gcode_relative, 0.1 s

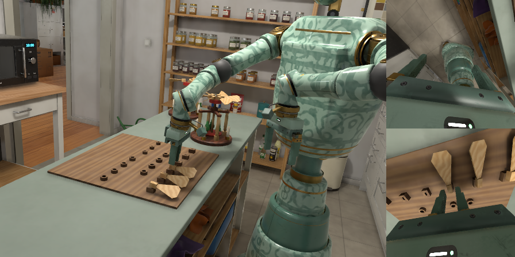R 553 -55 64, 7 -7 -100, 68 74 0, 23. L 298 163 160, -1 0 -100, 0 -100 0, 110. Base. Camera 926 889 504, -40 -87 -30, -92 39 10

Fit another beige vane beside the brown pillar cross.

T1 G91 G1 X-0.3 Y0.3 Z-5.9 A0.1 B0.2 C0.3 S23.4
